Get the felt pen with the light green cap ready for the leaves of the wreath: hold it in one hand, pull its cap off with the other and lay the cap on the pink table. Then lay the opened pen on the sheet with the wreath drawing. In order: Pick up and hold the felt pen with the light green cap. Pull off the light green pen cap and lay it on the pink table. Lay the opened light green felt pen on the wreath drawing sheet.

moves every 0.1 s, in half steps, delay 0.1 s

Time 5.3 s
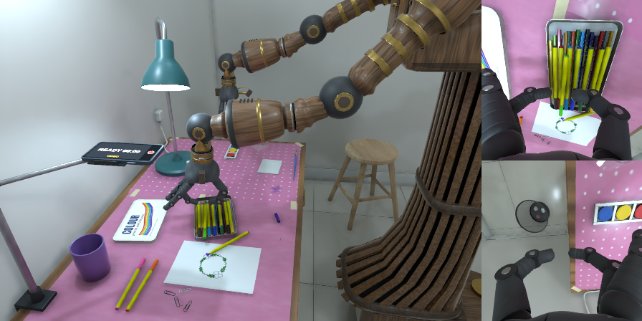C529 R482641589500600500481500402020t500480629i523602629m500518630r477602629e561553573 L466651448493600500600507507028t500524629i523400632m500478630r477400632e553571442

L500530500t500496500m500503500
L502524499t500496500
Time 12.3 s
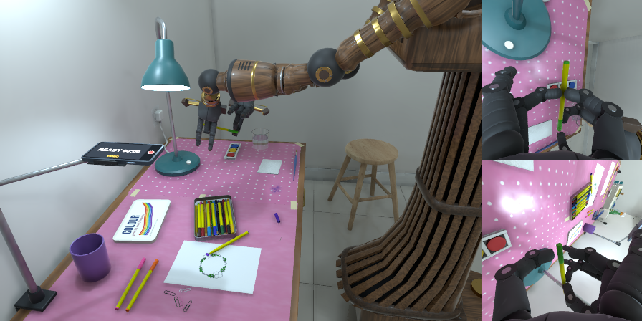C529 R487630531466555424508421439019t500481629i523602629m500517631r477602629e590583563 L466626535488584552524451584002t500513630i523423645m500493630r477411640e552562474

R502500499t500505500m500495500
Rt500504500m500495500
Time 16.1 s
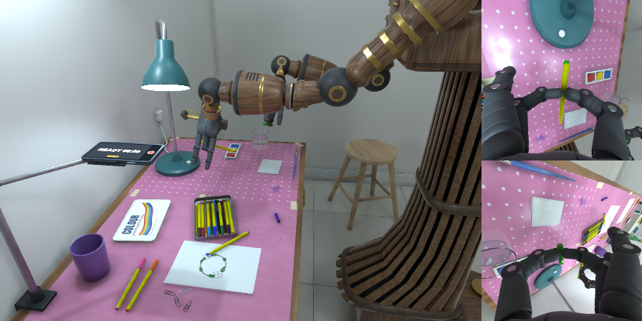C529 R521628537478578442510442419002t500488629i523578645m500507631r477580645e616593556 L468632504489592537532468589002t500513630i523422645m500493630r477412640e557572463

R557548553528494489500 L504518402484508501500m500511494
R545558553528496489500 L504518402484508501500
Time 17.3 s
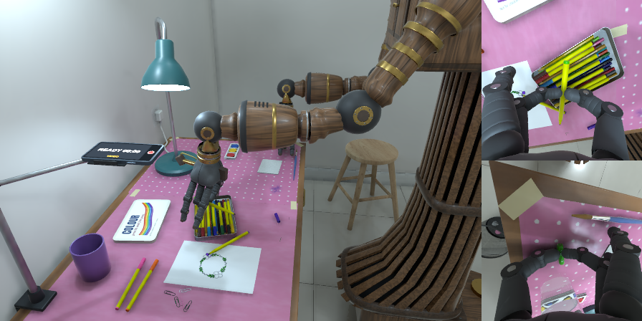C529 R534661555492596472506472404003t500487629i523578645m500508631r477580645e623595557 L470645435489599502550503587002t500513630i523422645m500493630r477412640e562578430

R500494500t500496500m500503500 L505518401485508499500
R500486500t500495500m500505500 L505518401485506499500
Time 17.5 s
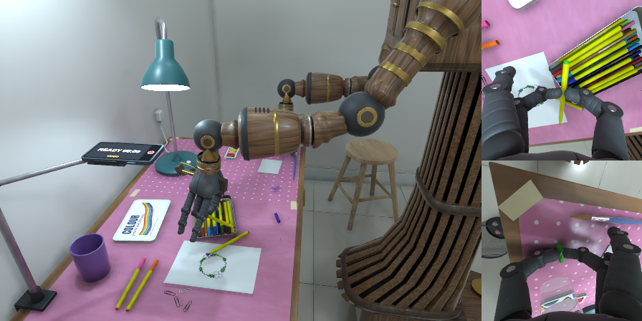C529 R534661555492596472506472404006t500486629i523578645m500509631r477580645e623595557 L471647424490599497552508585002t500513630i523422645m500493630r477412640e562577426

R501474502t500495500i500512493m500508500r500511494 L504518404485506501500
R508456504i500518489r500514492 L505522408485506501500
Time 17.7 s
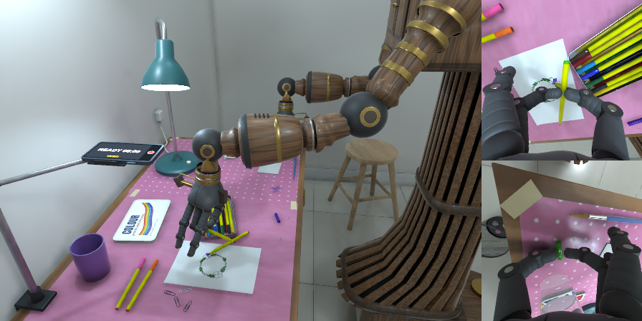C529 R534658556492596472506472404013t500483629i523580644m500513631r477582644e623595557 L471649413489599492554513583002t500513630i523422645m500493630r477412640e562575422

R513438508i500519488m500504499r500513492 L505528414487506498500
R520434515i500513491r500509494 L505540444491504499500
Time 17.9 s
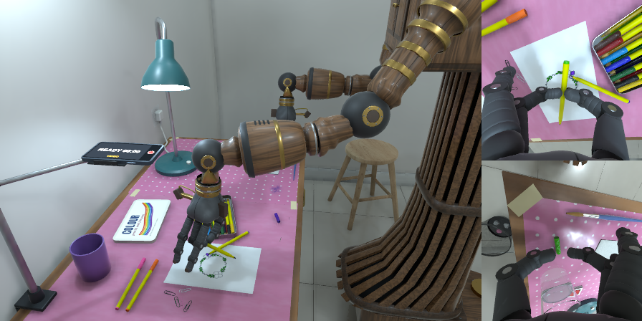C529 R536651556492596472506473404018t500481629i523594636m500516631r477592638e625595557 L472652403490599487556516581002t500513630i523422645m500493630r477412640e560573419

R523440518i500508494r500506495 L501550477
R520454515 L501544496
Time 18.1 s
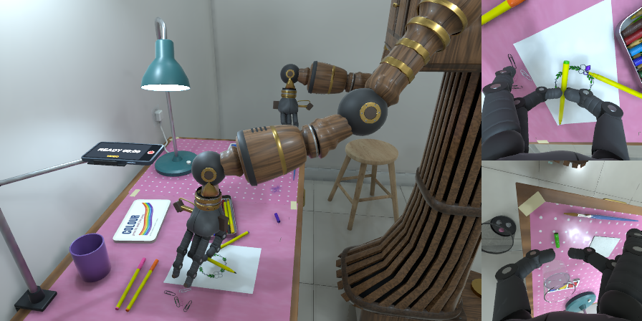C529 R538646558492596472506473404018t500481629i523599632m500517630r477595636e626595558 L472657400490599486557517581002t500513630i523422645m500493630r477412640e559572419

R513470508i500502498r500504496 L499526503
R508486504t500501500i500501499r500504497 L501512502
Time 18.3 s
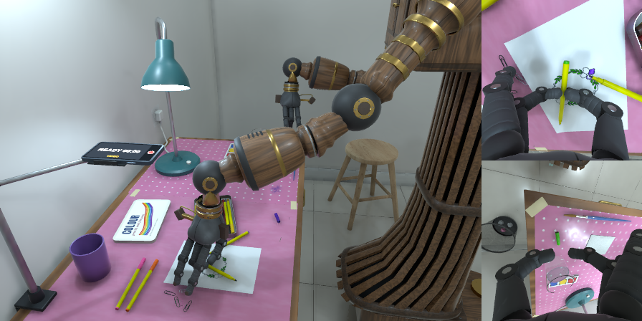C529 R540641559492596472506472404019t500481629i523602630m500517630r477595636e629595559 L472661400490598486557517580002t500513630i523422645m500493631r477412640e555570421

Ri500501499 L502504499498500501500
Ri500503497r500504496
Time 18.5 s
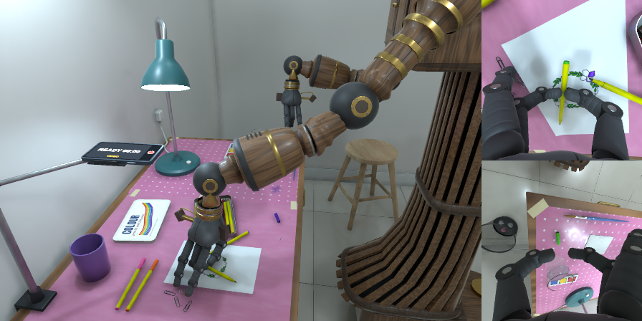C529 R540640559492596472506472404018t500481629i523601631m500517630r477597634e629595560 L472662400490598485557518580002t500513630i523422645m500493630r477412640e555570421

Rr500504496
Rr500504496
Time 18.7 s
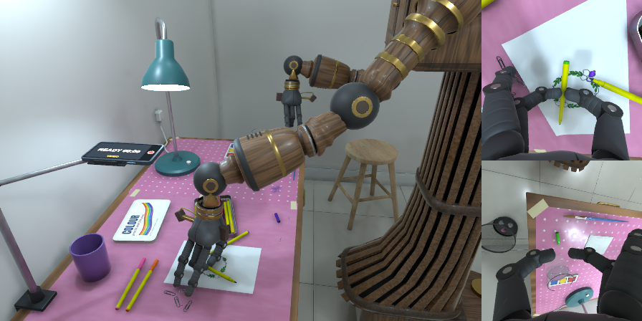C529 R540640559492596472506472404018t500482629i523601631m500517630r477597634e629595560 L472662400490598485557518580002t500513630i523422645m500493630r477412640e555570421

Rr500507494 Lt500496497m500506496
L502500499t500499500m500501500
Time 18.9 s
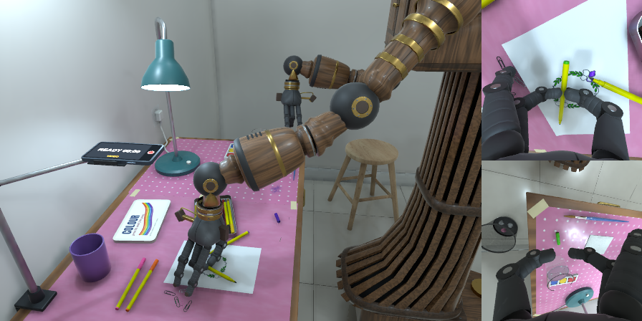C529 R540640560492596472506472404018t500482629i523601631m500517630r477598633e629595560 L472662400490598485557518580002t500513630i523422645m500493630r477412640e555570421

Rr500504496 L502498499t500501500m500499500
Lt500503500m500497500
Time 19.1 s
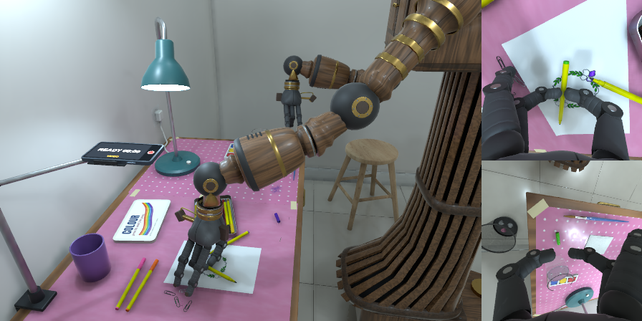C529 R540640559492596472506472404018t500482629i523601631m500517630r477602630e629595560 L472661400490598485557518580002t500513630i523422645m500493631r477412640e556570421

L500492500t500505500m500496500
Rr500501499 L500482500t500507500i500492496m500491500r500495497
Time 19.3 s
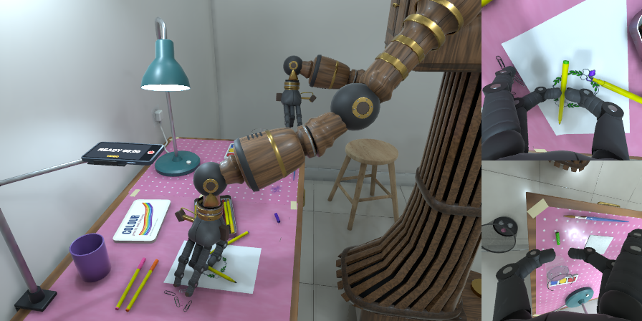C529 R540640559492596472506472404018t500482629i523601631m500517630r477602630e629595560 L472661400490598485557518580005t500514630i523422645m500491631r477412640e556570421

L502466499t500504500i500486492r500494496
L508446498i500486492r500494496
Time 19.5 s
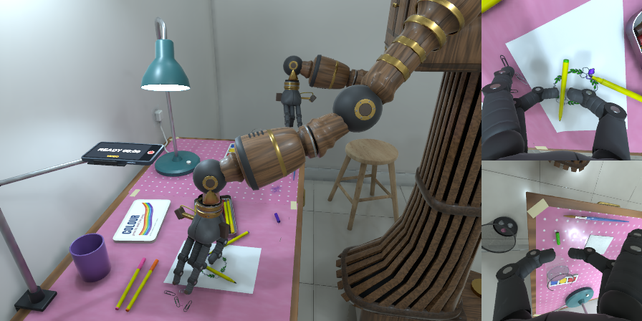C529 R540641559492596472506472404018t500482629i523601631m500517630r477602629e628595560 L472657400490598485557518580016t500519630i523415642m500485631r477408638e558572420

L514436498t500500499i500487491r500494495
L520436498i500490492r500495496
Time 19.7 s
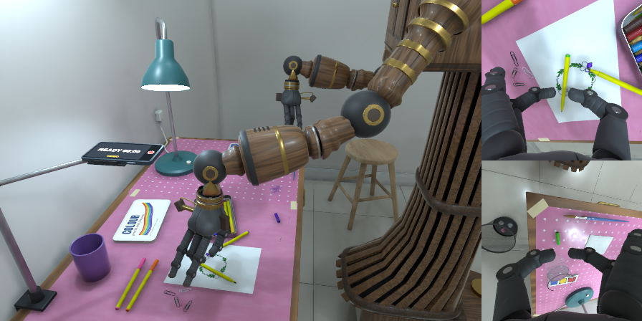C529 R540640559492596472506472404018t500482629i523601631m500517630r477603629e628595560 L473650399489598485557518580018t500519629i523406637m500483631r477405636e563575416

L520444496i500492493r500493494
L516460497502500499500i500494495r500494495
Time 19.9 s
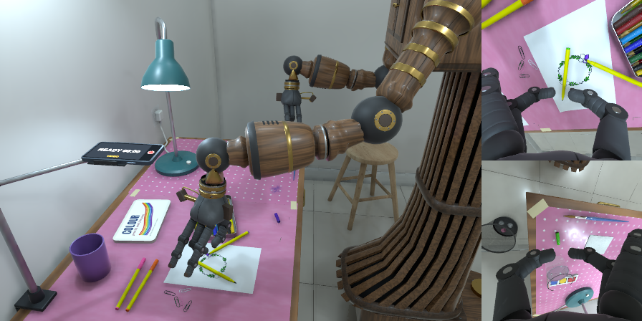C529 R540640559492596472506472404018t500482629i523601631m500517630r477603629e628595560 L476644399489598485557518580018t500519629i523401632m500483631r477402633e567576413

L508476498
L502490499r500498498
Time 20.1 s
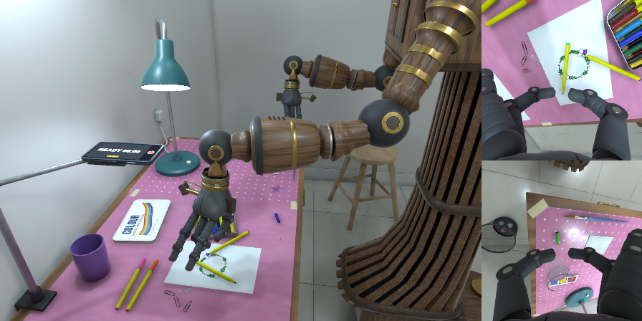C529 R540640559492596472506472404018t500482629i523601631m500517630r477603629e628595560 L477641399489598486557518580018t500519629i523398629m500483631r477398630e568576411

hold
hold
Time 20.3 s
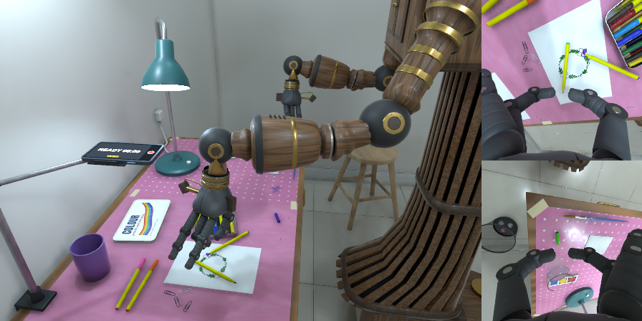C529 R540640559492596472506472404018t500482629i523601631m500517630r477603629e628595560 L477641399489598486557518580018t500519629i523397629m500483631r477399631e568576411

Lr500497497
hold
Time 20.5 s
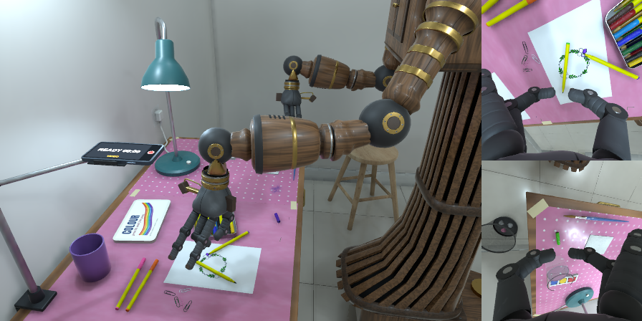C529 R540640559492596472506472404018t500482629i523601631m500517630r477603629e628595560 L477641399490598486557518580018t500519629i523397629m500483631r477400632e568576411

hold
hold
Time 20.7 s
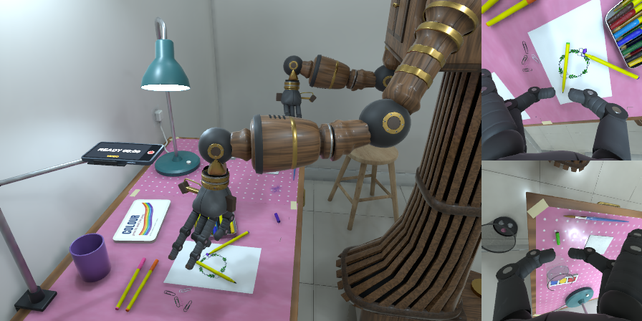C529 R540640559492596472506472404018t500482629i523601631m500517630r477603629e629595560 L477641399490598486557518580018t500519629i523397629m500483631r477400631e568576411

hold
hold
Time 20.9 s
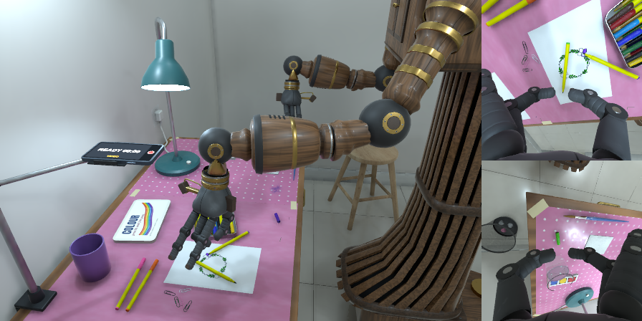C529 R540640559492596472506472404018t500482629i523601631m500517630r477603629e629595560 L477641399490598486557518580018t500519629i523397629m500483631r477399631e568576411

Lr500497497
hold
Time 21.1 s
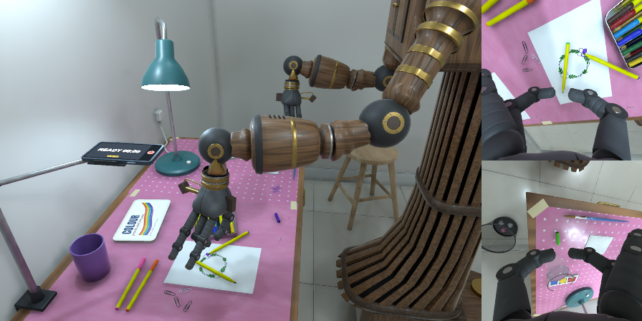C529 R540640559492596472506472404018t500482629i523601631m500517630r477603629e629595560 L477641399490598486557518580018t500519629i523397629m500483631r477399631e568576411

done
